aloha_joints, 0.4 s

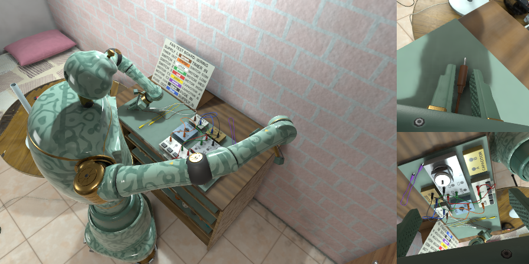R joints 113 17 -108 35 -90 124 39, 594 -181 1178, -18 34 -92, -89 -46 0, 110. L joints 45 73 -83 101 122 -127 59, 176 476 844, -73 25 -64, 32 95 0, 20. Torso joints 369. Base. Camera 207 -653 1948, 22 60 -77, 96 -26 7
[0.782, 1.281, -1.450, 1.770, 2.137, -2.215, 1.028, 0.18, 1.965, 0.301, -1.893, 0.615, -1.579, 2.168, 0.678, 1.00, 0.369, 0.000, 0.000, 0.000]

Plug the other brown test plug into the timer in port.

[0.761, 1.266, -1.448, 1.745, 2.105, -2.183, 1.002, 0.18, 1.965, 0.301, -1.892, 0.616, -1.579, 2.168, 0.679, 1.00, 0.369, 0.000, 0.000, 0.000]
